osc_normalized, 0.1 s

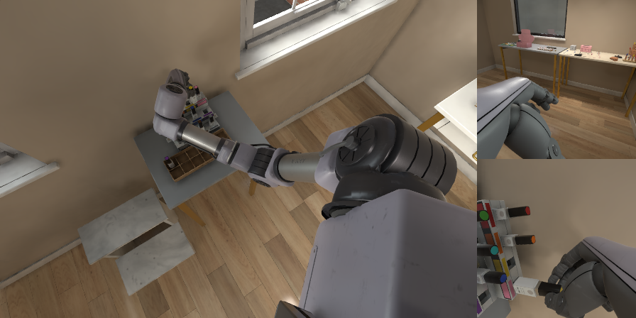R 530 -500 1015, -26 -64 -73, 92 -39 1, 9, tips 15 35 124, 22 61 125, 5 59 125, -12 42 56, -28 39 51. L 514 413 1033, 63 10 -77, 4 -99 -9, 96, tips 15 12 123, 26 -105 124, 5 -106 125, -16 -106 122, -40 -102 103. Base. Camera 181 -55 1654, 14 -37 -92, -94 -35 0

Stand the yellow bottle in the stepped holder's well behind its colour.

[0.063, -0.016, -0.041, 0.007, 0.000, -0.081, 1.00, 0.000, 0.000, 0.000, 0.000, 0.000, 0.000, 0.000, 0.000, 0.000, 0.000, 0.000, 0.000, 0.000, 0.000, 0.000, 0.000, 0.000, 0.000, 0.000, 0.000, 0.000, -1.00, 0.000, 0.000, 0.000, 0.000, 0.000, 0.000, 0.000, 0.000, 0.000, 0.000, 0.000, 0.000, 0.000, 0.000, 0.000, 0.000, 0.000, 0.000]
